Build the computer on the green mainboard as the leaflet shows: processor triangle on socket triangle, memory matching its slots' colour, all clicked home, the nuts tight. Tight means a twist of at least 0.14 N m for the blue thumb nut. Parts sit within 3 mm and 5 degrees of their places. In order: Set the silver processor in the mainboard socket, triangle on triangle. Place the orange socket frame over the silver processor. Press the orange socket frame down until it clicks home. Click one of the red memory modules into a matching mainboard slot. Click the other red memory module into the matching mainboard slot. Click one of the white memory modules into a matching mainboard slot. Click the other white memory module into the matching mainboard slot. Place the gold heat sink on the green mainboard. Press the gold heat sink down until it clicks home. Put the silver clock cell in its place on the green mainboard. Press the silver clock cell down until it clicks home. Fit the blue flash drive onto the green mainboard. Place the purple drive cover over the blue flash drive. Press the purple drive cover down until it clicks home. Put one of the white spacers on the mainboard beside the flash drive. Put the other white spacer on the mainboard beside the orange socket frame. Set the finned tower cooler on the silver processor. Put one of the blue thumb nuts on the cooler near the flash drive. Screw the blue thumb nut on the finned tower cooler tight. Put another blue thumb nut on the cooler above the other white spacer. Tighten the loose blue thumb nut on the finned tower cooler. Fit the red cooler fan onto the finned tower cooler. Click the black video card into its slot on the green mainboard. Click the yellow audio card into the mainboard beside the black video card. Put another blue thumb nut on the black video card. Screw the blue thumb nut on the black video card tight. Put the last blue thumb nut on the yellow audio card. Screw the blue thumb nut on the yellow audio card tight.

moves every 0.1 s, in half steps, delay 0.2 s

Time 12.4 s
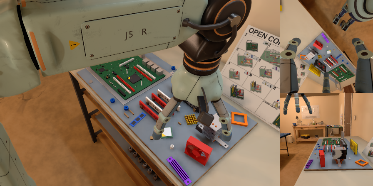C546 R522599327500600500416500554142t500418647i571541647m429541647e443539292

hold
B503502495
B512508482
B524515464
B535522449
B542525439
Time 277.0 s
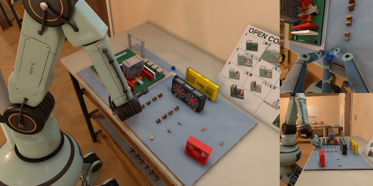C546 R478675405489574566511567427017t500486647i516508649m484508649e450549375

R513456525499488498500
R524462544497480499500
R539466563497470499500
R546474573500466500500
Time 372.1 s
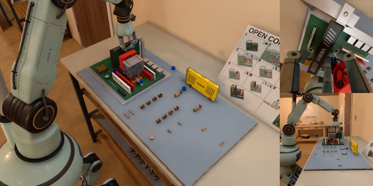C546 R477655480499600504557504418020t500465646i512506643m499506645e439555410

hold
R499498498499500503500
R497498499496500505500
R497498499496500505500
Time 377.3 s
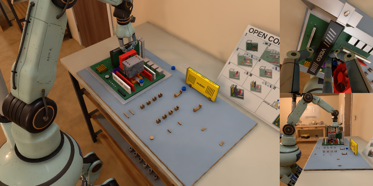C546 R477657480499600504557504418025t500462646i513508643m498508645e440555410

Rt500490500i516509503m473510502
Rt500499500
R500498500t500506500i505503501
R500496500t500510500
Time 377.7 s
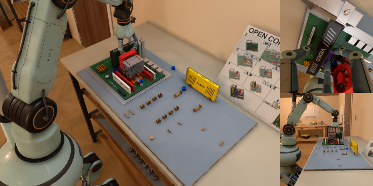C546 R477657480499600503557503418062t500452646i530517646m471518647e440555410

R500492500t500508500
R500484500
R500478500
R500478500
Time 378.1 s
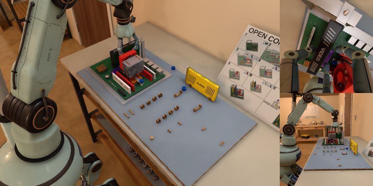C546 R477655480499600503557503418059t500461646i532518646m468519647e439555410

R500484500t500502500
hold
Rm499499500
Rt500499500
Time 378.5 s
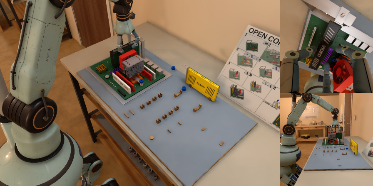C546 R477652480499600503557503418058t500463646i532518646m468519647e439554409

Rt500499500
R502490499t500504500i497498500m504498500
R504470498500498500500t500510500
R517456489500490500500t500504500i497498500m504498500
R543448474500476500500t500504500i497498500m504498500
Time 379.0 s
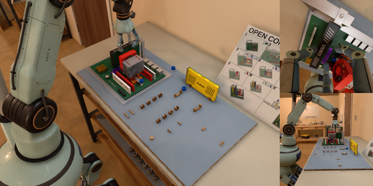C546 R478648480499600503558503419050t500469646i529517646m471517647e438553408

R567454459499464498500t500503500i497498500m504498500
R585464448499454498500i497498501m504498500
R598478441499446498500t500501500i500500501m501500500
R601494438498444496500t500506498i493496498m508495497
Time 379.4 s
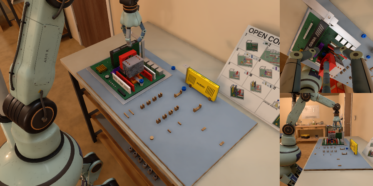C546 R491639472499600503576503435043t500472646i527515646m474515646e441552403

R599506438498444496500t500500501i498499500m501499500
R599514438498444496500t500505499i492496498m506496498
R602520439498444496500t500497501i501501501m497501501
R602526439498444496500
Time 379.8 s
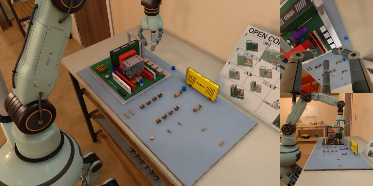C546 R513639458499600502596502472035t500474646i523513646m478513645e449556402

R599528438498444496500
R599528438498444496500
R601530438498444496500
R602532439499444498500
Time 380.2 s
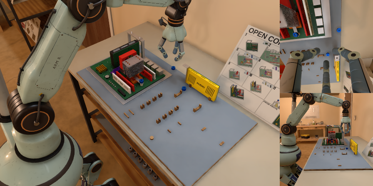C546 R535645444499600501599500514039t500472647i524514646m476513646e462563401

R596530442497446499500
R584526448498454496500
R567522459498462496500
R543516474499474498500
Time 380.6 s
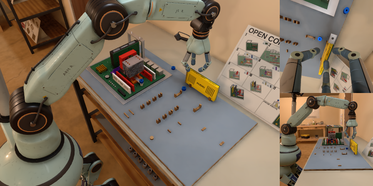C546 R556651432499600500586500551039t500472647i524514647m476513646e476576399

R522512486499486498500
hold
hold
R500500500
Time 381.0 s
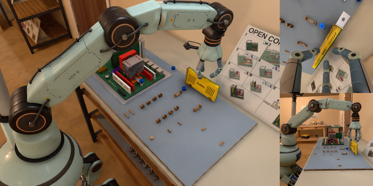C546 R562654428500600500578500562039t500472647i524514647m476513646e481582398

hold
R500500500
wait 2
R500508500
R500518500501500502500
R500524500
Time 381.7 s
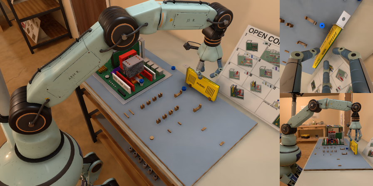C546 R562654428500600500578500562039t500472647i524514647m476513646e481582398

R500526500
R500518500
R500510500
R500504500
